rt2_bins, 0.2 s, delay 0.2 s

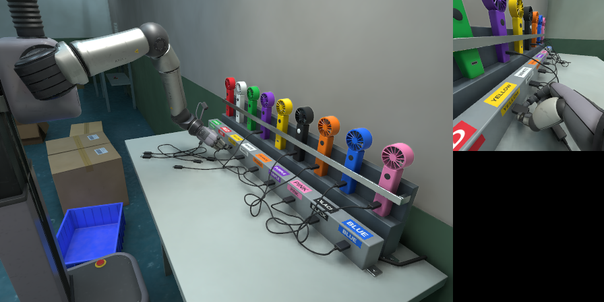R 570 -124 841, 74 -3 -68, -5 -100 -1, 5, tips 12 27 104, 13 51 105, 6 38 52, -8 36 47. Base. Camera 107 -941 1269, 45 78 -43, 87 -49 1

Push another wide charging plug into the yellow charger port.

0 127 128 128 128 128 128 255 128 128 128 128 128 128 128 128 128 128 128 128 128 128 128
